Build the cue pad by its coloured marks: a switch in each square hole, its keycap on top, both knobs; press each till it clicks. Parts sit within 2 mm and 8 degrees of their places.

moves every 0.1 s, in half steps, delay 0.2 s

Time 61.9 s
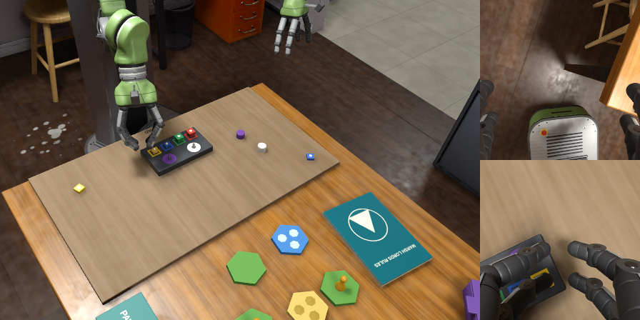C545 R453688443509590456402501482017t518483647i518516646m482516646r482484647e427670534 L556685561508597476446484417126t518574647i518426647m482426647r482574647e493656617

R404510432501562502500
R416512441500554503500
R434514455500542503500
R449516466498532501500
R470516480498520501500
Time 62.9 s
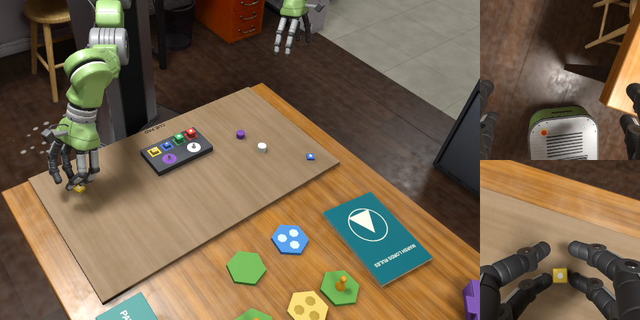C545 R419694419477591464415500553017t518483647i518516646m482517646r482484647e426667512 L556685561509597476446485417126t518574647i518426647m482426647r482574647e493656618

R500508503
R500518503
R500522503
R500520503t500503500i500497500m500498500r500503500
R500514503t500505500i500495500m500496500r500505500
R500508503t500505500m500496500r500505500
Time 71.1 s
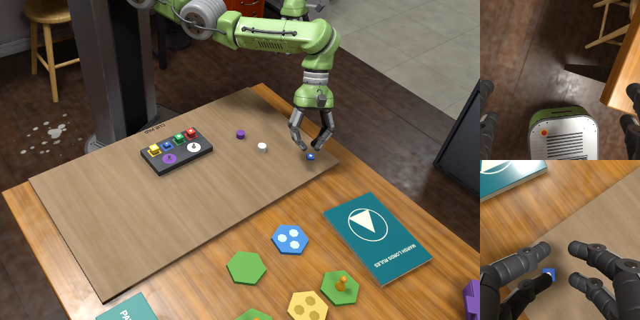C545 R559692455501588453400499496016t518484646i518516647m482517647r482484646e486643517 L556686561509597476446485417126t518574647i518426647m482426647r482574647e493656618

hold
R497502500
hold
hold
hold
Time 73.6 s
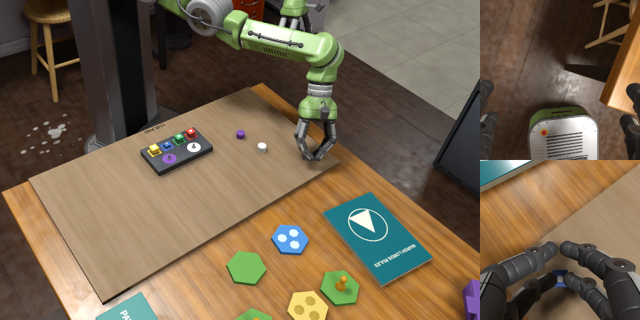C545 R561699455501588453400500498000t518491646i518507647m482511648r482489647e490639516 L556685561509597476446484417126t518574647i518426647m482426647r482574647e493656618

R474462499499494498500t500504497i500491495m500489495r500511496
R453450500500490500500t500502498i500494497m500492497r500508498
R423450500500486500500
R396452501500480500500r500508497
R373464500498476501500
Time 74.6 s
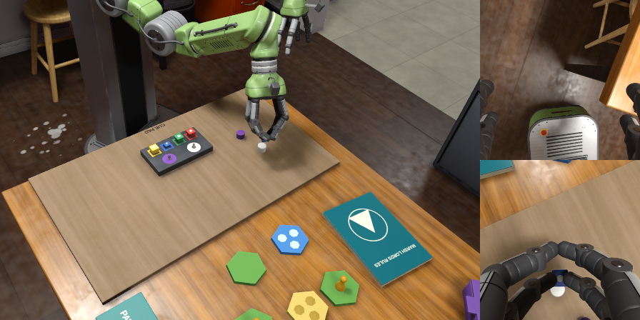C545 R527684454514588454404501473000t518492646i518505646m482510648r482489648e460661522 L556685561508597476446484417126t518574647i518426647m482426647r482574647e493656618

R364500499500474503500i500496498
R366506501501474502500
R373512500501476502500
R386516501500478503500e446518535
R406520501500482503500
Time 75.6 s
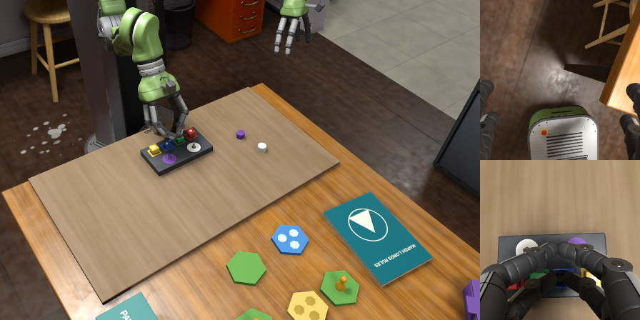C545 R471689455529588463421501438000t518492646i518505646m482510648r482489648e426672539 L556685561508597476446484417126t518574647i518426647m482426647r482574647e493657617

hold
hold
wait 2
R501498502
hold
hold
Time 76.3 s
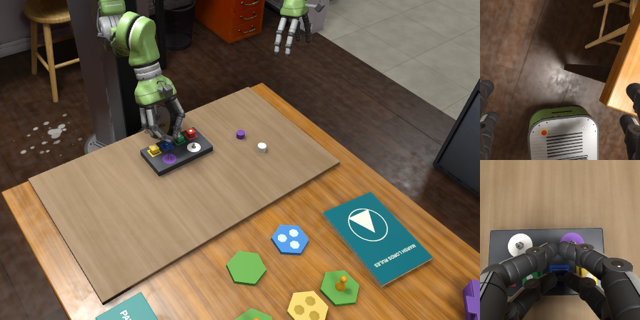C545 R470691455529588463421500438000t518492646i518505646m482510648r482489648e425672540 L556685561509597476446485417126t518574647i518426647m482426647r482574647e493657617

hold
R498502501500498500500
R497506502
R497508502
R500506503
R501506502
R498504501
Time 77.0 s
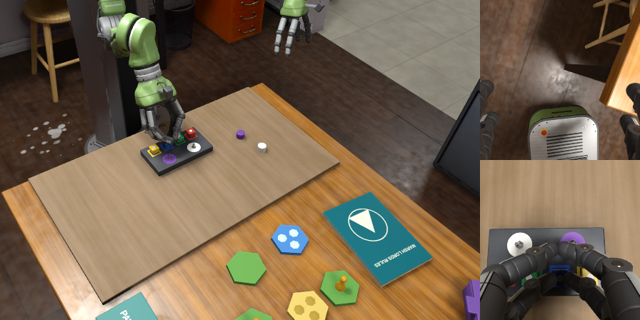C545 R470692455529589464422500438000t518492646i518505646m482510648r482489648e425673540 L556685561509597476446485417126t518574647i518426647m482426647r482574647e493657617

R498504501
hold
hold
hold
R498512501
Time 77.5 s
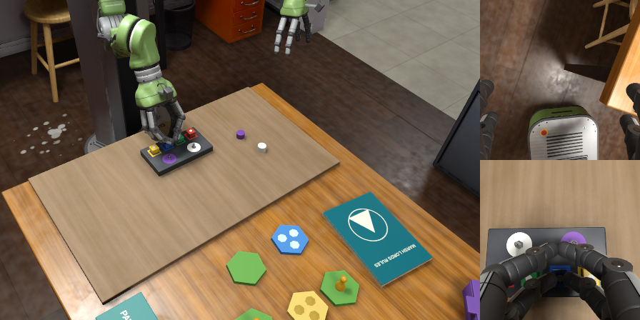C545 R470693455529588464422500437000t518492646i518505646m482510648r482489647e425673540 L556685561509597476446484417126t518574647i518426647m482426647r482574647e493657617

R500520500
R500526500500500500500
R500532500
R500538500
R502540499
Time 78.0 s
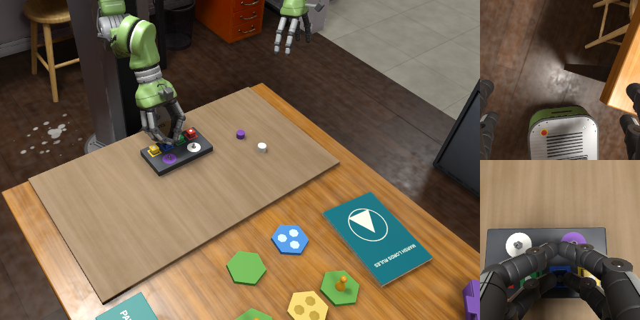C545 R470693455529588463422500437000t518492646i518505646m482510647r482488647e425673541 L556685562509597476446484417126t518574647i518426647m482426647r482574647e493657617

hold
R500536500
R498518501
R497498502
R498490501
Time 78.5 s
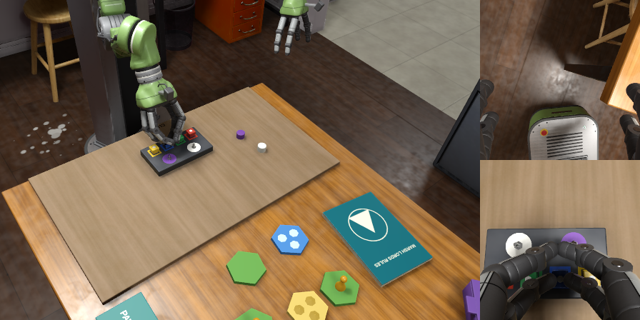C545 R470693455529588462422499437000t518492646i518505646m482511646r482488646e425673541 L555685562509597476446484417126t518574647i518426647m482426647r482574647e493657617

R497484502
R495474506
R491470512
Rt500502499
R497494502
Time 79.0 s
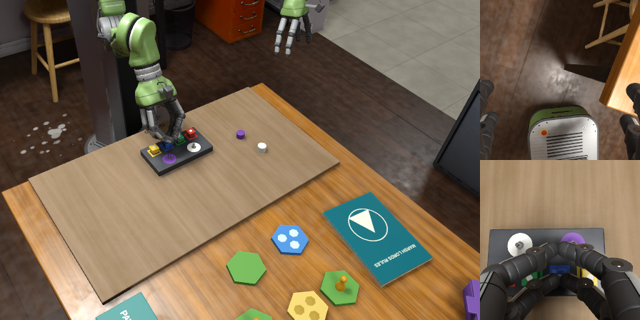C545 R470690455529588464422500437000t518492646i518505646m482506646r482493646e425672540 L556685561509597476446485417126t518574647i518426647m482426647r482574647e493657617

hold
hold
R510494507i500497499
R527490512t500499499i500501499m500500499r500500499
R546490518t500493500i500509500m500507500r500493500
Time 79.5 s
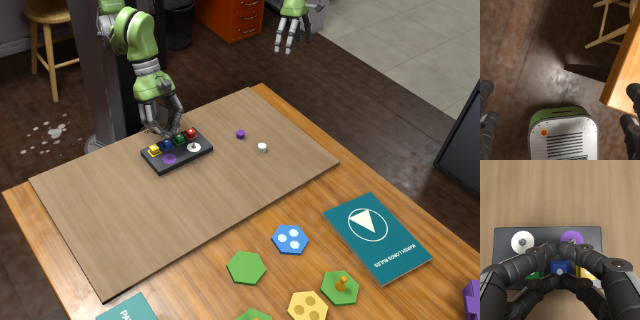C545 R469688456529588464422500437000t518492646i518505646m482506646r482493646e425672540 L556685561508597476446485417126t518574647i518426647m482426647r482574647e493657617

R564492522501500502500t500489501i500514501m500512501r500489501
R587496530504500502500m500511501
R605498536
R612502539503502500500t500499500i500503500
R612504539501502502500
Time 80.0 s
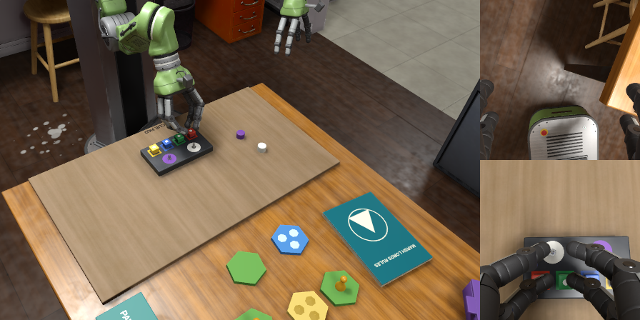C545 R483687461528589465422500438018t518482647i518516647m482516647r482484646e429671538 L556685561509597476446485417126t518574647i518426647m482426647r482574647e493657617

R602508536503500500500t500501500r500499500
R587510532503500500500
R566514525
R550518517i500499500
R530518510
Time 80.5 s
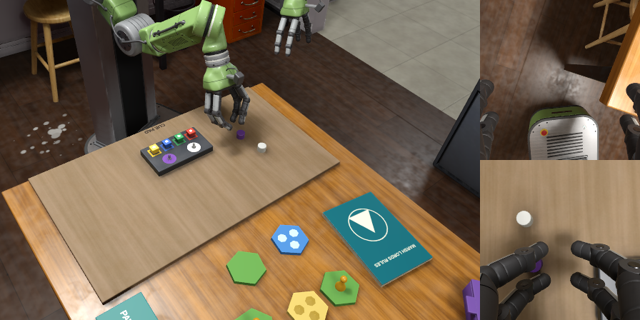C545 R510689470526591466421500439022t518481647i518519647m482518647r482482647e441669533 L556685561509597476446485417126t518574647i518426647m482426647r482574647e493657617

R515514506
hold
hold
hold
hold
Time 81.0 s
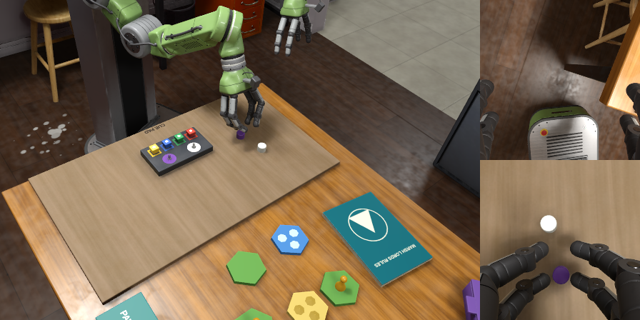C545 R518693472526591467421500439021t518482647i518518647m482518647r482481647e444670533 L556685561509597476446485417126t518574647i518426647m482426647r482574647e493657617

R497508500
R496518501
R496524501
R498520501t500503500i500497500m500497500r500503500
R498514501t500505500i500495500m500495500r500505500
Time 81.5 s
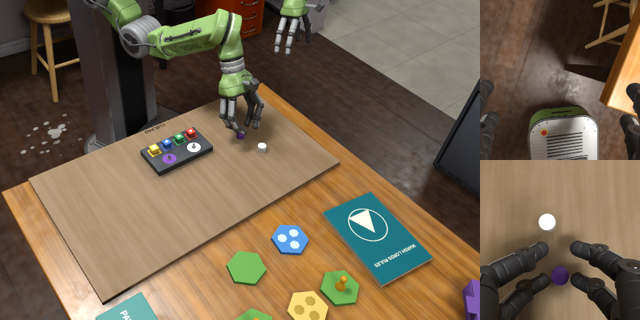C545 R517695472526591467421500439021t518482647i518518647m482518647r482481647e444670533 L556685561508597476446484417126t518574647i518426647m482426647r482574647e493657617

R498508501t500505500i500495500m500495500r500505500
R498504501t500505500i500494500m500495500r500505500
Rt500505500i500494500m500495500r500505500
Rt500505500i500494500m500495500r500505500
Rt500505500i500494500m500494500r500506500
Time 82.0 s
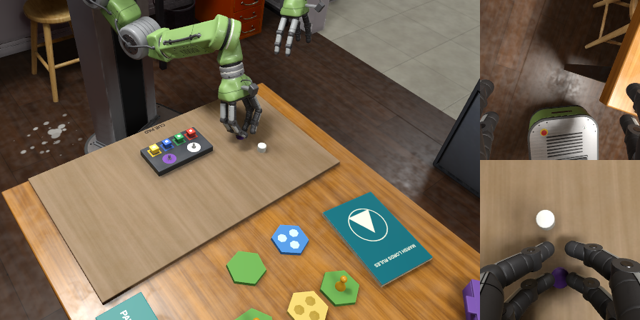C545 R517698472526591466421500439008t518488647i518512647m482513647r482487647e443672534 L556685561509597476446484417126t518574647i518426647m482426647r482574647e493657617

R498500501t500505500i500495500m500498499r500501499
R497490500t500502499i500496498m500494497r500506497
R492478496t500504497i500492495m500489495r500511495
R479462488500500500500t500502498i500496497m500493497r500508497
R462454479t500502499
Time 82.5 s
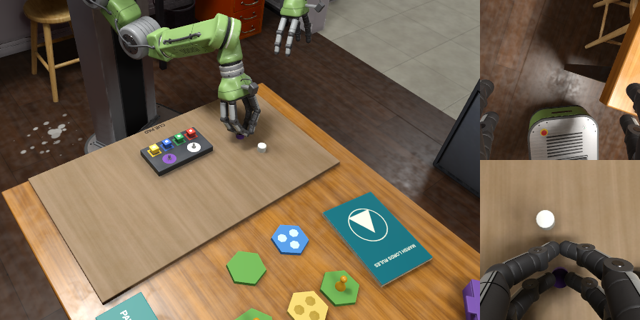C545 R517697472526591467421500439000t518493647i518506647m482512647r482487647e443671534 L556686561508597476446485417126t518574647i518426647m482426647r482574647e493657617

R440454463
R421460452
R411470444
R408478441
R407488442
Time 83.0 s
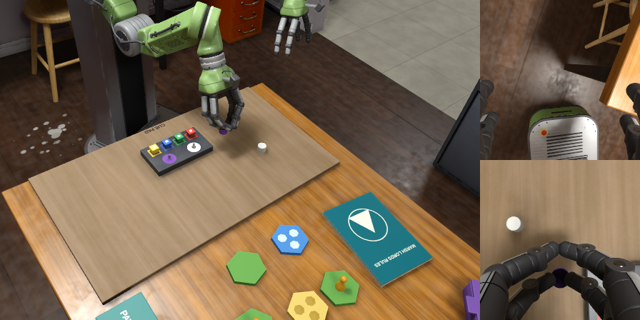C545 R503687463526591467421500438000t518493646i518506646m482512647r482487647e440668531 L556685561508597476446484417126t518574647i518426647m482426647r482574647e493657617

R410496443
R416504448
R426508455
R442512466
R456514475
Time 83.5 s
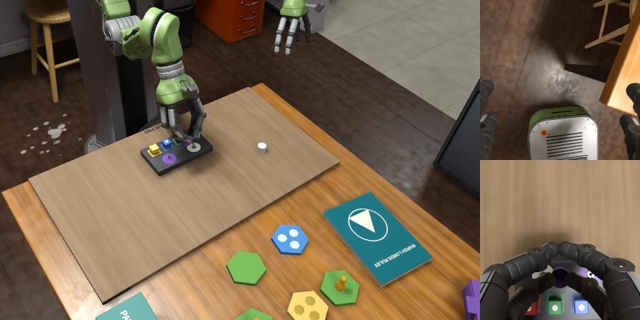C545 R481685449527591467421501438000t518493646i518506646m482512647r482487647e433667528 L556685561508597476446484417126t518574647i518426647m482426647r482574647e493657617

R474514485
R487512492
hold
R498502501
hold
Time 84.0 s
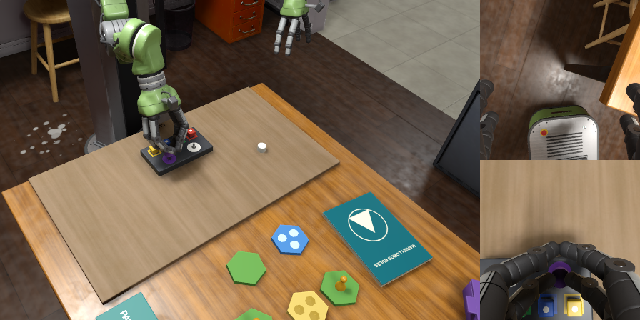C545 R473689443526591467421500438000t518493646i518506646m482512647r482487647e430668527 L556685561509597476446485417126t518574647i518426647m482426647r482574647e493657617

hold
R499498506
R500500507
hold
R500502503
R498504501
R498508501
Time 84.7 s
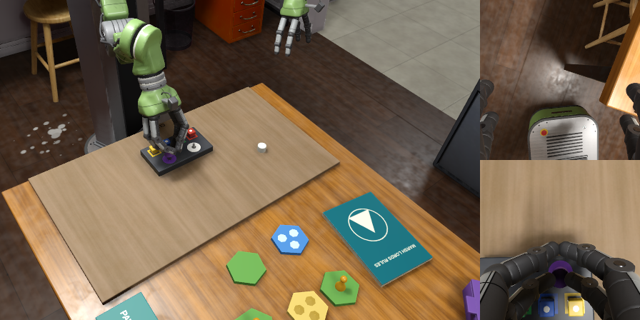C545 R473689444526591467421500439000t518493646i518506646m482512647r482487647e430669528 L556685561509597476446485417126t518574647i518426647m482426647r482574647e493657617

R498510501
R500510503
R500508503
R500508503
hold
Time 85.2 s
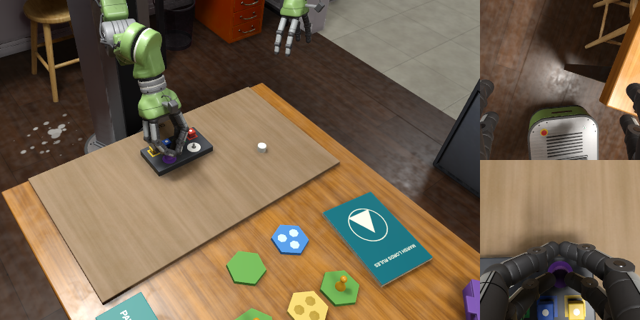C545 R473692444526591467421500439000t518493646i518506646m482512647r482487647e430670528 L556685561509597476446485417126t518574647i518426647m482426647r482574647e493657617

hold
hold
R500512500
R500522500
R500532500
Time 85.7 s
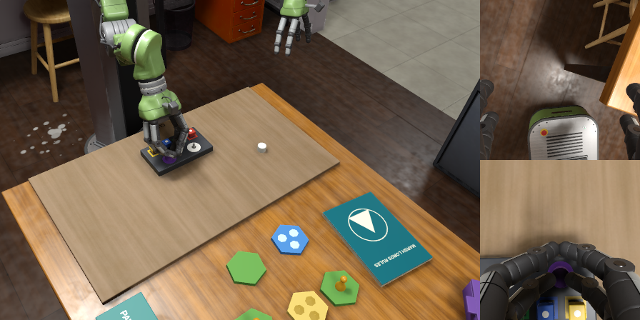C545 R473692444526591466421500439000t518493646i518506646m482512647r482488647e430670529 L556685561509597476446485417126t518574647i518426647m482426647r482574647e493657617

R502540499
R502546499m500492498
R502550499
hold
R499544498
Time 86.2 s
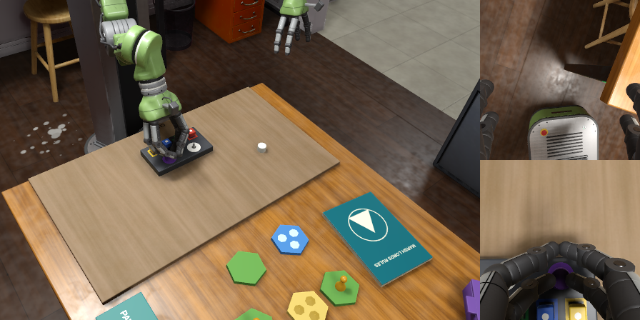C545 R473693444526590465421499439000t518493646i518506646m482513646r482487646e430670529 L555685562509597476446484417126t518574647i518426647m482426647r482574647e493657617

R498522501
R497498502
R497490502
R497484502
R498474504
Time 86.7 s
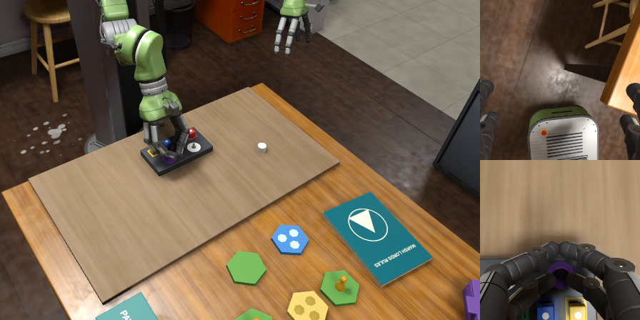C545 R473693444525591467421500439000t518493646i518506646m482513647r482488647e430670528 L556686562508597476446484417126t518574647i518426647m482426647r482574647e493657617

R498470504
R500480503m500497499
hold
Ri500496498
hold
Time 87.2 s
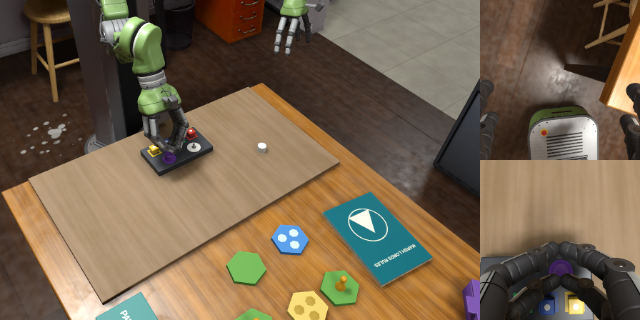C545 R473688444526591467421500439000t518493646i518506646m482507645r482493645e430668528 L556685561509597476446484417126t518574647i518426647m482426647r482574647e493657617

R500498503i500496499
R509494506t500499499i500500499m500501500r500499500
R524492509500498500500t500493500i500507500m500507501r500493501
R545490514500496500500t500489500i500512500m500511501r500489501
R564492519500494500500t500491501i500511501m500510501
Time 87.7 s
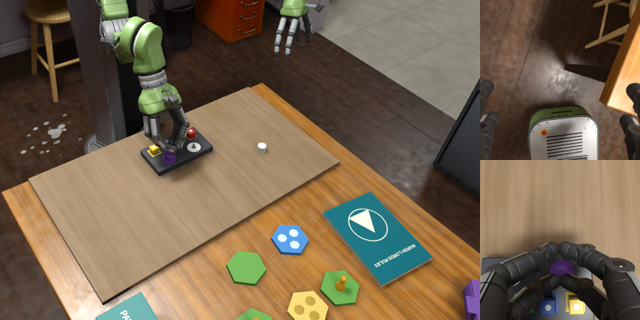C545 R473688444526591467421500439000t518493646i518506646m482507645r482493645e431668527 L556685561509597476446485417126t518574647i518426647m482426647r482574647e493657617

R585494526499492498500
R601496532499492498500
R608498534499490498500
R611500534499490498500
R610504533499490498500
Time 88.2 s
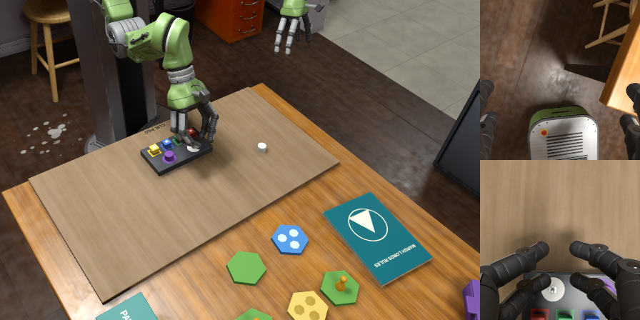C545 R492687449528591468424500434020t518482647i518518646m482518647r482482646e437667526 L556685561509597476446485417126t518574647i518426647m482426647r482574647e493657617

R608506534498490497500
R598510531499492496500
R583512528500492497500
R566514521499494498500
R549516516499496498500
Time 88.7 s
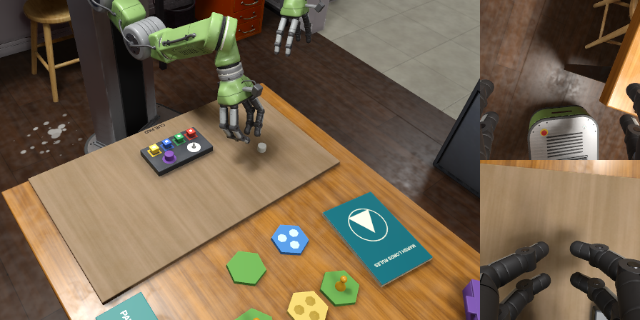C545 R520688458531590469430500429020t518482647i518518646m482518647r482482646e449665523 L556685561509597476446485417126t518574647i518426647m482426647r482574647e493657617

R529516508
R512512506500498497500
R502506503
R498502501
hold
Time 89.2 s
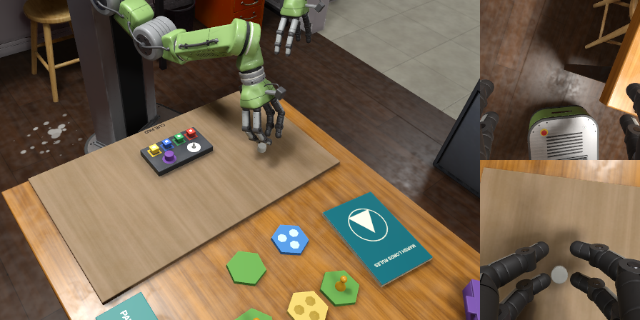C545 R532692461532590470432500426020t518482647i518518646m482518647r482482646e455665523 L556685561509597476446485417126t518574647i518426647m482426647r482574647e493657617

hold
R498508501
R498518501
R498524501
R498520501t500503500i500498500m500497500r500502500
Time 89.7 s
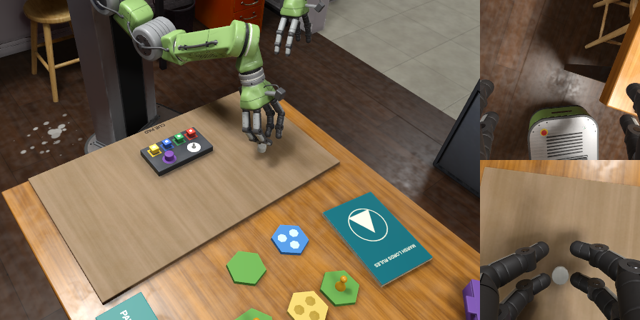C545 R532693461533590471433500426020t518482647i518518646m482518647r482482646e454665523 L556685561508597476446485417126t518574647i518426647m482426647r482574647e493657617

R500514503t500505500i500496500m500495500r500504500
R500508503t500505500i500496500m500495500r500504500
Rt500505500i500495500m500495500r500504500
R498500501t500505500i500495500m500495500r500504500
Rt500505500i500495500m500495500r500505500
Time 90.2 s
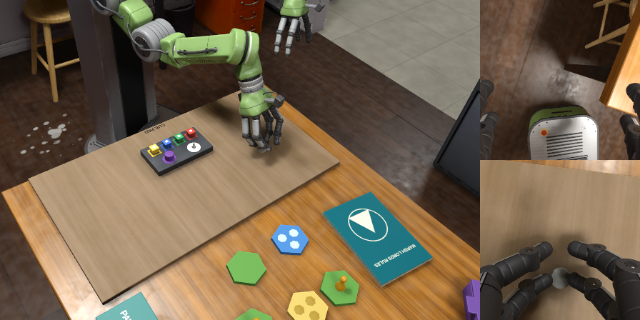C545 R532698461533590471433500426013t518486647i518515646m482514647r482485646e453667524 L556685561509597476446485417126t518574647i518426647m482426647r482574647e493657617

Rt500505500i500495500m500494500r500505500
Rt500505500i500495500m500494500r500500499
R497500500i500495500m500498499r500500499
R497490500t500502499i500498499m500495498r500505498
R490476500t500505497i500493496m500490495r500512496
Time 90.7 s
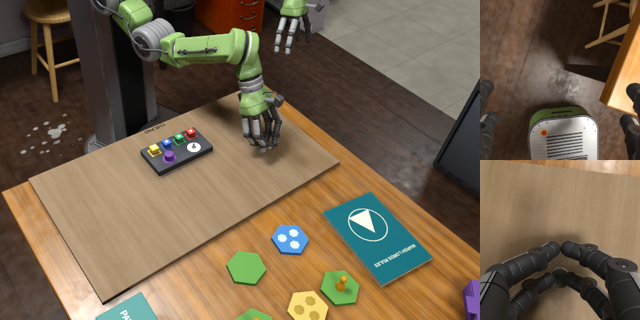C545 R532698461533590471433500426000t518494647i518508647m482511648r482486648e453667524 L556685561509597476446484417126t518574647i518426647m482426647r482574647e493657617

R473458498t500503498i500496497m500493497r500509497
R452450496i500496498r500509497
R424450492
R402460489
R386474485
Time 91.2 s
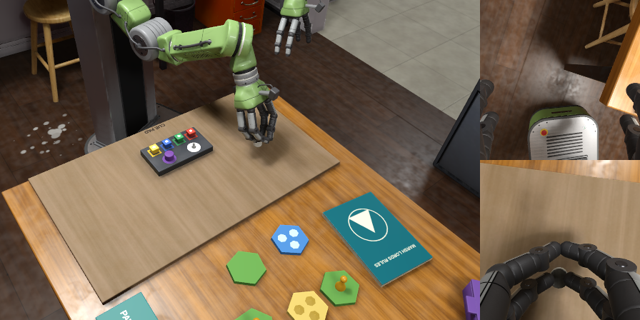C545 R527691460533590470433501426000t518495646i518508646m482511647r482486647e451666524 L556685561508597476446484417126t518574647i518426647m482426647r482574647e493657617

R385486484
R395496486
R409504488500500503500m500492497
R427512492
R444516495
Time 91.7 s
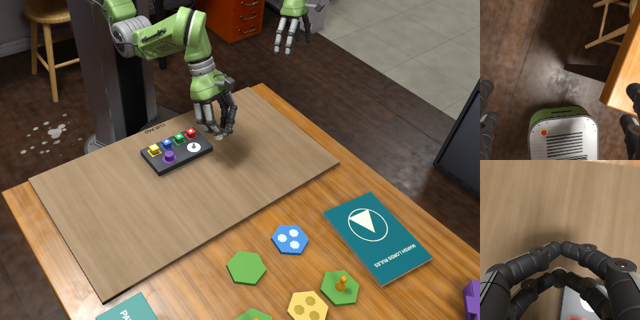C545 R500685457534589470433501426000t518495646i518508646m482511648r482486647e438667528 L556685561508597476446484417126t518574647i518426647m482426647r482574647e493657617

R465516496
R482514499t500502499i500497499
hold
R498502501
hold
